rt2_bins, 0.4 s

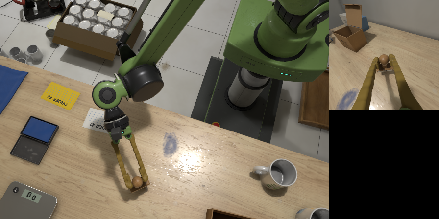R 733 -319 109, 66 54 -53, 69 -72 12, 29. Camera 799 -209 871, -36 -13 -92, -33 94 0

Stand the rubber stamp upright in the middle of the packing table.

0 169 110 116 129 127 82 255
